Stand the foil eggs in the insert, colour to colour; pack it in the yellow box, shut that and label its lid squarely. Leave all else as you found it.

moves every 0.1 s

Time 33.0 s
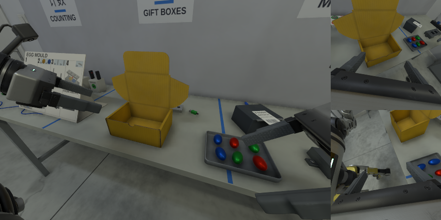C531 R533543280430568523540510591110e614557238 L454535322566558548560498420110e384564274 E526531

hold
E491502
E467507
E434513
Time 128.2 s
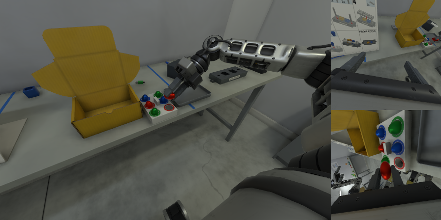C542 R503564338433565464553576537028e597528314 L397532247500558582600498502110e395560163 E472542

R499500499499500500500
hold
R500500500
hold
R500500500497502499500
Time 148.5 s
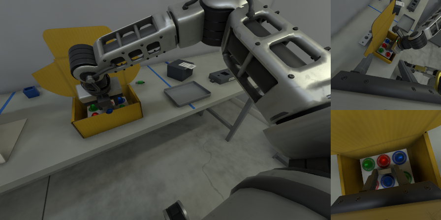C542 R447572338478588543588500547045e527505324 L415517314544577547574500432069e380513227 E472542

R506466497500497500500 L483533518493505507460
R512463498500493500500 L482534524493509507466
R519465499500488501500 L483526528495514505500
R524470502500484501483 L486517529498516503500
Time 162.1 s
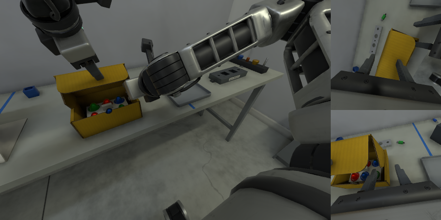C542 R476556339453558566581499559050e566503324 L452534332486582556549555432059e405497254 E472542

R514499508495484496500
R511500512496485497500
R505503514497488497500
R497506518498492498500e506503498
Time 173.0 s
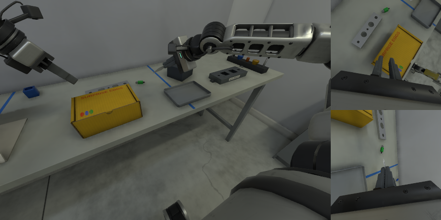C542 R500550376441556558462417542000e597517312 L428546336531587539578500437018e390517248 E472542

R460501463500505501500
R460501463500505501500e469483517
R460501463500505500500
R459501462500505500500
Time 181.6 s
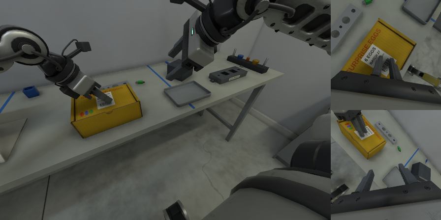C542 R503535336447571547510450586069e601518308 L451562334532587539577500436032e393521253 E472542

R500499500 L491474488503498502538
L482475477506497505500
L475479467507496508500
L470481461508496510500
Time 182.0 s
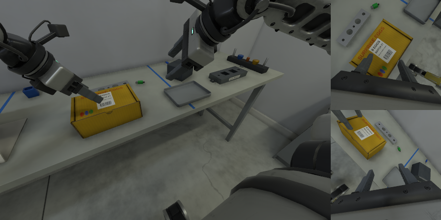C542 R503535336447571547510450586069e601518308 L443552325524585546579511440070e387515243 E472542

L469481460509496510500
L469481460509495510500
L469481460508495510500e487494450
L469481460509495510500
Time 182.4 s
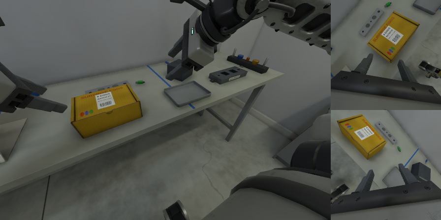C542 R503535336447571547510450586069e601518308 L430544308508580559580530448070e379512222 E472542

L469482461509495510500
L472483465507496509500
L477486470506496508500
L485491480504497505500
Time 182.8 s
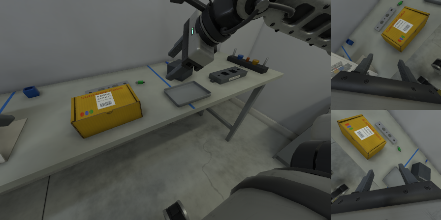C542 R503535336447571547510450586069e601518308 L418536292493573568578547458070e377516202 E472542

L491495489502499503500
L495497495
L498498497500499501500
L499499499
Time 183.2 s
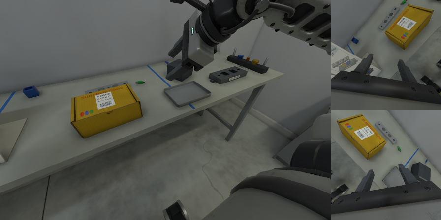C542 R503535336447571547510450586069e601518308 L416535289490571570577550460070e377517198 E472542

hold
hold
hold
hold
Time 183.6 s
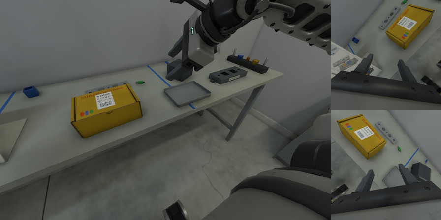C542 R503535336447571547510450586069e601518308 L415535289490571570577550461070e377517198 E472542

hold
hold
hold
hold
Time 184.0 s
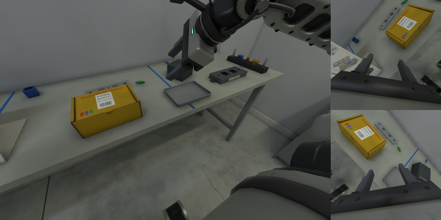C542 R503535336447571547510450586069e601518308 L415535289490571570577550461070e377517198 E472542

done
